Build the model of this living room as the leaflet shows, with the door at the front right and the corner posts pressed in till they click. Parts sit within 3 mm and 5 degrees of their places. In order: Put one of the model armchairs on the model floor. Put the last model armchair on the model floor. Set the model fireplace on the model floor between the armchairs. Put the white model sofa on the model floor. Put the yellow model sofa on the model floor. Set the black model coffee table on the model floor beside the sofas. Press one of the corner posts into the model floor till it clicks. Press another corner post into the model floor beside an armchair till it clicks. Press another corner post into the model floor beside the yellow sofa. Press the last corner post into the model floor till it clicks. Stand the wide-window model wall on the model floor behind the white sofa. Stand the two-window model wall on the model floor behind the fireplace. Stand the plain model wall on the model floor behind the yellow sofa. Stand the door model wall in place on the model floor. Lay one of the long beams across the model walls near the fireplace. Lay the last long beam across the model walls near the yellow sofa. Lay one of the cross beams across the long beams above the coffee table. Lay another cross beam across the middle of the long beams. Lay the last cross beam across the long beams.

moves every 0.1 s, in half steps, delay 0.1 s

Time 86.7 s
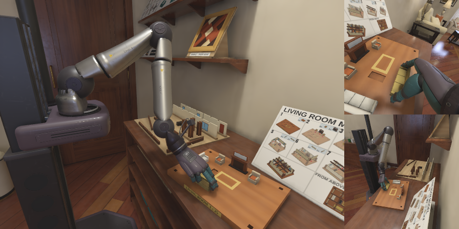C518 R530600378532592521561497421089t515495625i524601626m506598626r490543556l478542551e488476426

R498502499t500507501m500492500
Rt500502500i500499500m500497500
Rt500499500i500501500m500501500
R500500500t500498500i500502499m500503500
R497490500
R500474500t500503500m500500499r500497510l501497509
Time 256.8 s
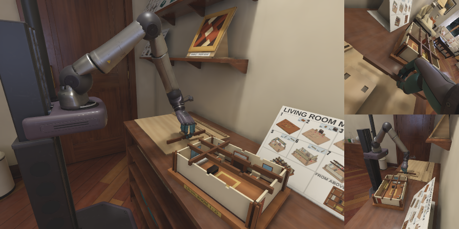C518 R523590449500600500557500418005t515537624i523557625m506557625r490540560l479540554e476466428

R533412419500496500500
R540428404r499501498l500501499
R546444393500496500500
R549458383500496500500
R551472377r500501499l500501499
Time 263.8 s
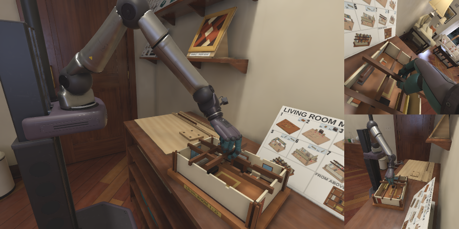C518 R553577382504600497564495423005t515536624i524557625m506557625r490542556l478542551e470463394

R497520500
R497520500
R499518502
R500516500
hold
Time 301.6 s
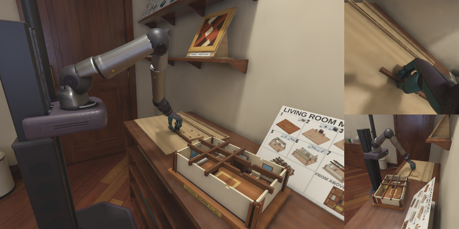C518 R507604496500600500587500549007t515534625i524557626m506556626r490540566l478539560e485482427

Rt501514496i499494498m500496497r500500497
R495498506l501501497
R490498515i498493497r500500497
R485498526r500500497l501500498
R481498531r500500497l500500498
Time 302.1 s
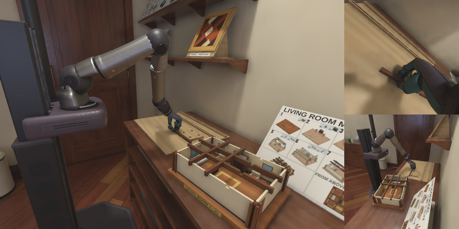C518 R506604497500600500587500548005t515536624i524556626m507557625r490540562l479540556e485482428

R480498535e500510526
R480500535t502512496r500500497l500500498
R480500532
R482498526t501509497i499495498m499496498l500500499
Rt500503499i500498499m500499499r500500501
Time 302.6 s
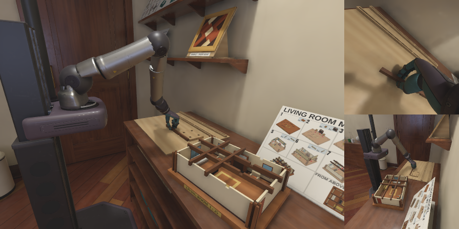C518 R503604503500600500587500549005t515536624i524556625m507557625r490540559l479540554e485483433

R494496508t500499500i500501500m500501500l500500501
Rt500497500i500503500m500503500
Rt500495500i500505500m500505500
Rt500493500i500507500m500506500r500500502l500500502
Rt500496500l500499504
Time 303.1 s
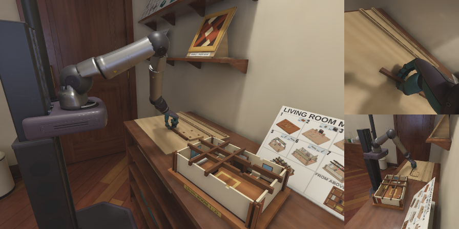C518 R501604505500600500587500549014t515532624i524560625m506561625r490540560l478540554e485483435

Ri500503500r500500502
Rr500500502l501499502
Rt500501500r500500502l501500502
Rr500500502
Rr500500502
R505498491r500500502
R508498483
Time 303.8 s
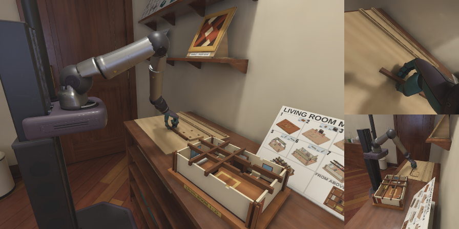C518 R501604505500600500587500549020t515529624i524564625m506564625r490540565l479539559e485483435

R514498473500498500500
R517500465
R520500462
R521500460500498500500
R520498462
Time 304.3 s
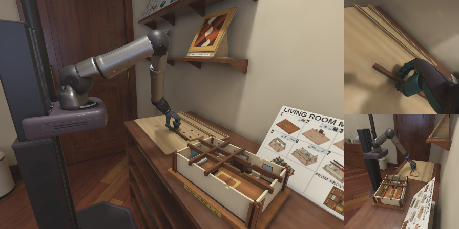C518 R505604500500600500587500549020t515530624i524564625m506564625r490540566l479539560e485482431

R520498462500498500500
R516498467
R514500473500498500500e505504471
Re504506478
R505500491
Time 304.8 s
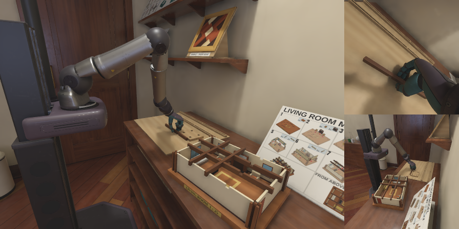C518 R508604494500600500586500550020t515530624i524564625m506564625r490540566l479539560e485481425

hold
Rt500505500i500495500m500495500
hold
Rt500505500i500495500m500495500
Rt500505500i500494500m500495500
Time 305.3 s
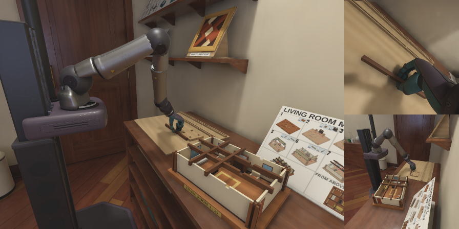C518 R509604493500600500586500551012t515534624i524560626m506560625r490540566l479539560e486482424

Rt500505500i500495500m500495500
Rt501500500i500494500m500494500
Rt501505498i499498499m500499499
Rt501511496i499497498m499497498r500501498l500500498
Rt501517494i499496497m499496497r500500497
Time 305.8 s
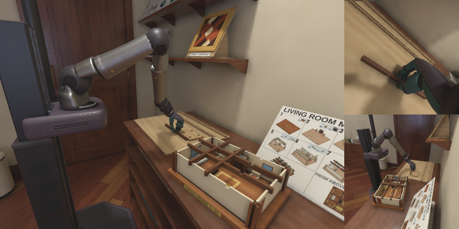C518 R509604493500600500586500551007t515534625i524556626m507556626r490540566l479539559e486482424

Rt501514495i499494497l501500497
Rt501513496i498493498m500494497r500500497
Rr500500497l501501497
hold
Rr499500497l500500498
Rl500500498
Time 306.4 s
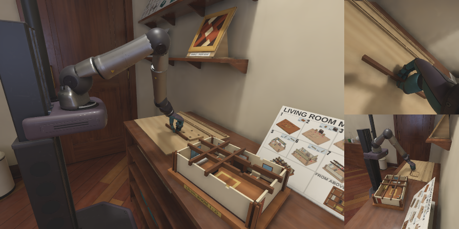C518 R509604493500600500586500551005t515536624i523557626m506557625r490540560l479540554e486482424

Rr500501497l500500498
R498496499
R498486499l500501498
R498470499
R498442499r499501499
R501416496
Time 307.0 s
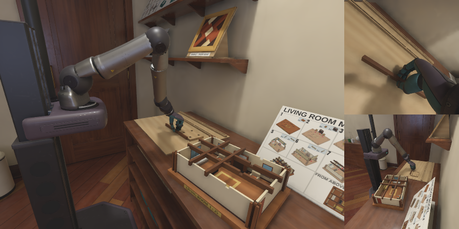C518 R509603493500600500586500551005t515536624i523557626m506557625r491541557l479541552e485480424

R504396488501504498500
R507386478500506500500r500502499l500501500
R515386458500512500500e420396483
R524392440500520500500
R536410416500528500500
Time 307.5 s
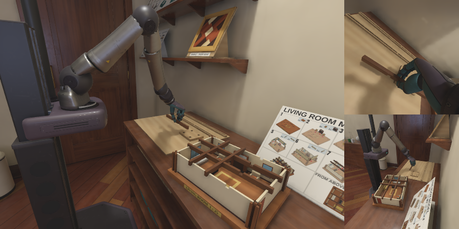C518 R510584490500600500588500548005t515536624i523557626m506557625r490543556l478542551e473462423

R542430398500532500500
R549454383500536500500
R553472374500540500500
R555484368500542500500e478486460
R557490366500544500500e487492459
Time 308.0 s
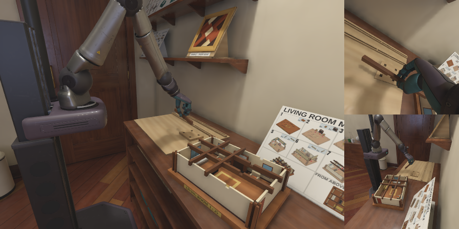C518 R518571471500600500596500528005t515536624i523557626m506557625r490543556l478542551e461450416

R558494365500544500500
R556494364500544500500
R556496364500542500500
R556496364500542500500
R557496366500542500500
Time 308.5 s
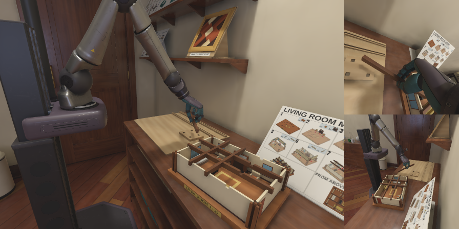C518 R530570445500600500600500499005t515536624i523557626m506557625r490543556l478542551e459448409

R557496366498544499500e509512466
R557494366498544499500
R555494365498544499500
R555494365500542500500
R557494366500542500500
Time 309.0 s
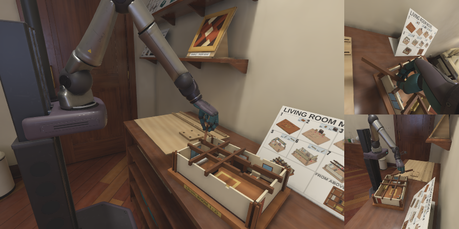C518 R542569419500600500595500470005t515536624i523557626m506557625r490543556l478542551e460451403

R557494366500542500500
R557496366500544500500
R555496368498544499500
R554498370498542499500
R550504374498540499500
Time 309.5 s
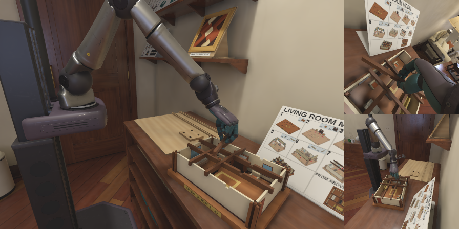C518 R554568393500600501583500444005t515537624i523557626m506557625r490543556l478542551e465457394

R547510382500538500500
R539520401500532500500
R531528422500526500500
R520528452498516499500
R510524475
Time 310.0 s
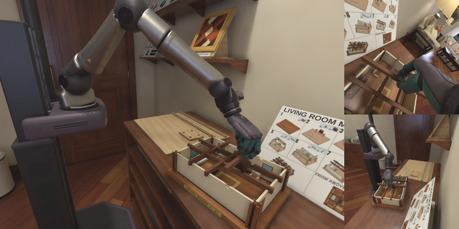C518 R563571371500600501567501425005t515537624i523557626m506557625r490543556l478542551e471467387

R503516490
hold
R497504500
hold
hold
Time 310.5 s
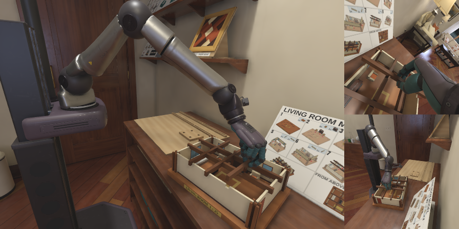C518 R565575368500600500564500423005t515537624i523557626m506557625r490543556l478542551e473471387

Rt500512496i499493497
hold
hold
hold
hold
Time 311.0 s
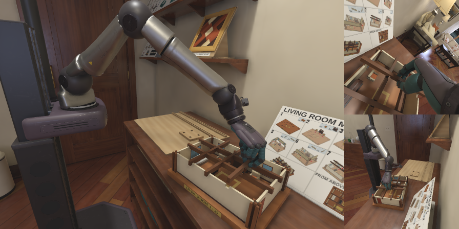C518 R565575368500600500564500423005t514536624i523556625m506557625r490543556l478542551e473471387

hold
hold
hold
R496498502
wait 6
R497498500498502499500
R497500500494504498500t502512496i499494498m499493496
R496502502492506497500
R496504502491506495500
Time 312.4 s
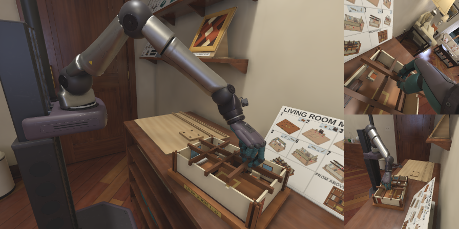C518 R565575368501600498563498422005t514536624i523556625m506557625r490543556l478542551e473470387

hold
R497500500497504498500
hold
hold
hold
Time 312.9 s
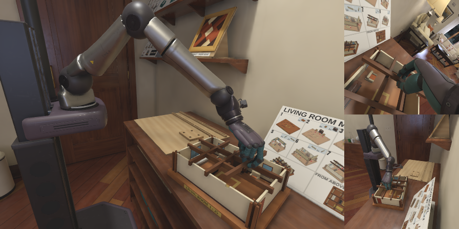C518 R564576368502600495561495421005t514536624i524557625m506557625r490543556l478542551e474470390

R497500500500498500500
R498502499503496500500
R497502498504494498500
R497502498507494498500m500494498
hold
R497500500
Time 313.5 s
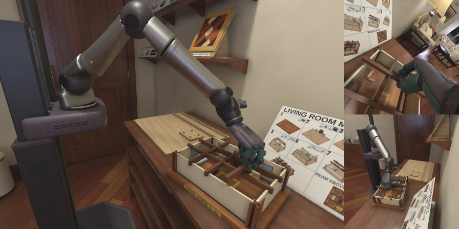C518 R564576367503600498563496422005t514536624i524557625m506557625r490543556l478542551e474470389

hold
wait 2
R496498502497500500500
R498500503
R498502503
R498506503
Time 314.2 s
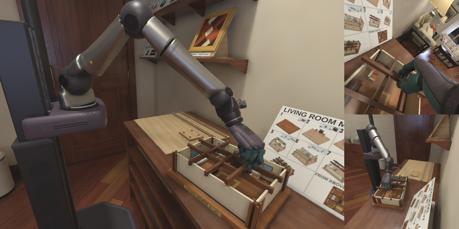C518 R564577367503600498563497422005t514536624i524556625m506557625r490543556l478542551e474470389

R497508500498500499500
R497508500
R497506500
hold
hold
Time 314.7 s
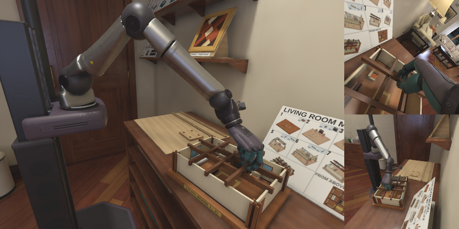C518 R564578368503600497563496423005t514536624i524556625m506557625r490543556l478542551e475471389

hold
R497500500
R496504502498500499500
R496508502
R496510502
R497510500
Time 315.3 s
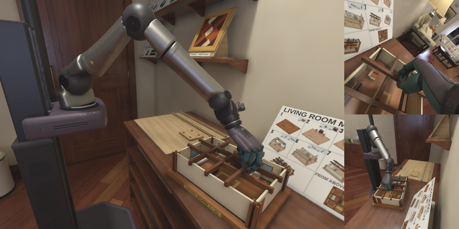C518 R564579368504600497563495423005t514536624i524556625m506557625r490543556l478542551e475471390

R497508500
R497506500
hold
R497502500
hold
hold
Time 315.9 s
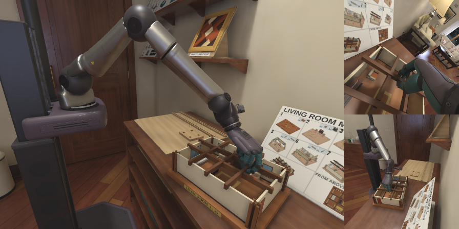C518 R564581368504600496563495423005t515537624i524557625m506557625r490543556l478542551e476472390

R497500500499500502500
R499498502498500503500
R499498502
R499498502498500503500
hold
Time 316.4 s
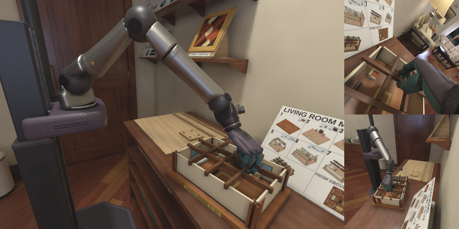C518 R564582368503600495563495423005t515536624i524557625m506557625r490543556l478542551e476473390

R499498502
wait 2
Rt500506498i500497499m500496498
R497500500t501500500i500499500m500499500
Rt500498500i500502500m500502500
R497498500t500499500i500501500m500501500
R497488500t500498500i500503500m500503500
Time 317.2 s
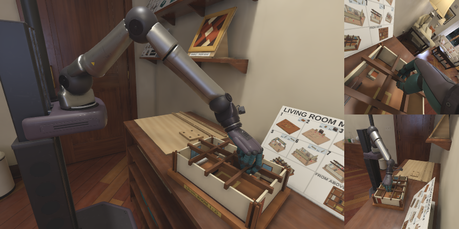C518 R564582368502600495563495423008t515535624i524558626m506558626r490543556l478542551e476473390

R497474500t500496500i500505500m500505500
R500466497t500484500i500516500m500516500r500499502l500500503
R500466490t500482500i500519500m500519500r500498506l500499504
R503464470t500485500r500498504l501498506
R509460443r500498506l501499503
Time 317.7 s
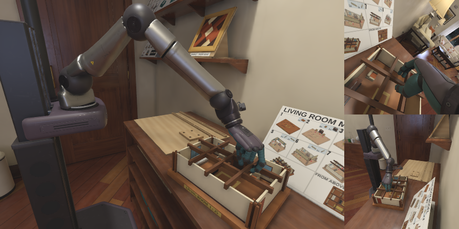C518 R564578367502600495563495423036t515522625i524572626m506573626r490542558l478541553e475471390

R515452413502500501500r500499505l500500502
R518446390504500501500l500500502
R520440374504500501500
R520436368504500501500r500500501
R521436369504500501500
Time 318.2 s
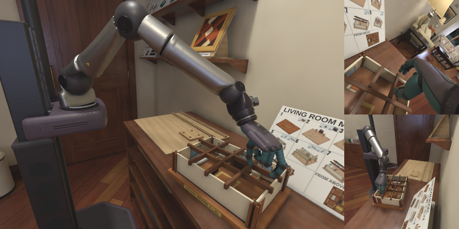C518 R568569351501600496563496423050t515514624i524579626m506580626r490540565l478540558e471473380

R521436376l500499501
R518446390503500500500
R513454409503500500500
R508466432l501500500
R503476457
